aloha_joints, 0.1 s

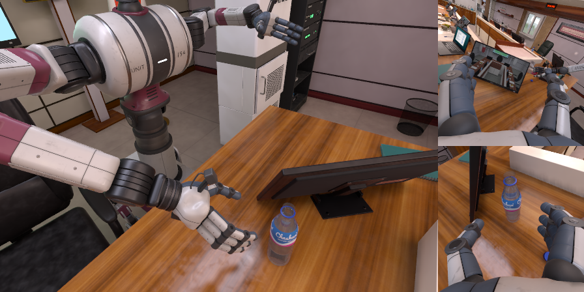R joints 128 50 31 112 -47 7 57, 624 -190 180, 61 58 -54, 69 -72 0, 100, tips 0 -59 145, 23 58 147, 0 58 147, -23 58 147. L joints 100 130 96 141 -18 -25 38, 394 362 422, 82 -56 -7, -53 -81 26, 126, tips 0 76 145, 23 -74 147, 0 -74 147, -23 -74 147. Torso joints 187. Camera 804 -448 611, -52 60 -61, 77 64 -4
[1.741, 2.268, 1.676, 2.458, -0.309, -0.440, 0.671, 1.00, 0.000, 0.076, 0.145, 0.023, -0.074, 0.147, 0.000, -0.074, 0.147, -0.023, -0.074, 0.147, 2.232, 0.879, 0.535, 1.955, -0.820, 0.129, 0.992, 0.79, 0.000, -0.059, 0.145, 0.023, 0.058, 0.147, 0.000, 0.058, 0.147, -0.023, 0.058, 0.147, 0.187]

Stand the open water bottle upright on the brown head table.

[1.742, 2.268, 1.675, 2.458, -0.308, -0.442, 0.670, 1.00, 0.000, 0.076, 0.145, 0.023, -0.074, 0.147, 0.000, -0.074, 0.147, -0.023, -0.074, 0.147, 2.160, 0.807, 0.561, 1.892, -0.798, 0.163, 1.003, 0.79, 0.000, -0.060, 0.144, 0.023, 0.058, 0.146, 0.000, 0.058, 0.146, -0.023, 0.058, 0.146, 0.187]
